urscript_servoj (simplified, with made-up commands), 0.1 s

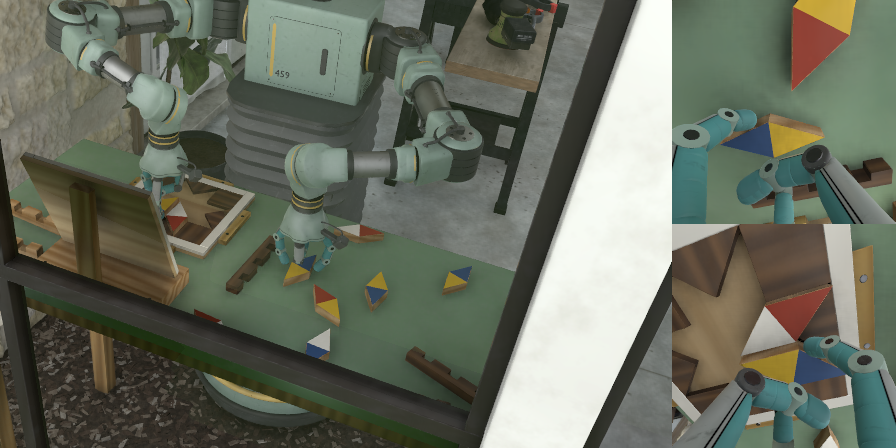R joints 96 39 -106 114 -118 93 -82, 431 -172 42, -1 -1 -100, 63 -78 1, 42, tips 0 28 102, 26 15 147, -26 14 147. L joints 84 33 -90 97 -129 106 37, 497 150 29, 0 0 -100, 99 10 0, 54, tips 0 -29 102, 33 -19 147, -33 -19 146. Torso joints 307. Base. Camera 1637 435 989, -80 -16 -58, -27 95 12
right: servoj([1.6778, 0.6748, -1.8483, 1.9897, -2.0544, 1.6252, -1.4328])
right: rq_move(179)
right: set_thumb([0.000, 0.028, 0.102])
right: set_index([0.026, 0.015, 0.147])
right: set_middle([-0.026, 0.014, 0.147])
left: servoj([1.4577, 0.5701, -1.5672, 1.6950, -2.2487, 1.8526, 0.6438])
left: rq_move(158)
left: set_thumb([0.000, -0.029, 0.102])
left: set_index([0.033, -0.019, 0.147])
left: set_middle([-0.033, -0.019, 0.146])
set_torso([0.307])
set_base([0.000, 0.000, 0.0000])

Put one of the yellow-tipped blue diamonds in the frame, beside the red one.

right: servoj([1.6681, 0.6729, -1.8507, 1.9936, -2.0637, 1.6187, -1.4224])
right: rq_move(206)
right: set_index([0.011, 0.013, 0.143])
right: set_middle([-0.011, 0.013, 0.143])
left: servoj([1.4425, 0.5695, -1.5695, 1.6942, -2.2576, 1.8401, 0.6504])
left: rq_move(159)
left: set_thumb([0.000, -0.028, 0.102])
left: set_index([0.033, -0.019, 0.146])
